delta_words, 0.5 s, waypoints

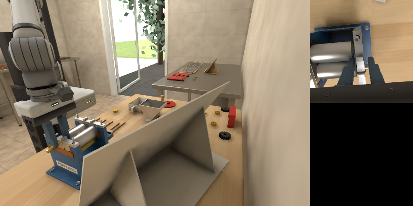R -266 261 372, 2 100 0, -43 0 -90, 25. Base. Camera 1245, -1 39 92, 100 2 0

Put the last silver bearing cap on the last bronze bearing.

R right 2 up 27 away 4 tipaway 0 open 1 B500500500
